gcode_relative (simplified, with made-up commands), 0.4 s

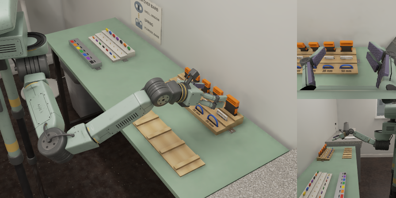R 828 -278 162, 89 27 -38, 30 -95 1, 100. Base. Camera 355 -1206 901, 20 77 -60, 97 -25 0

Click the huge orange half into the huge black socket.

M2
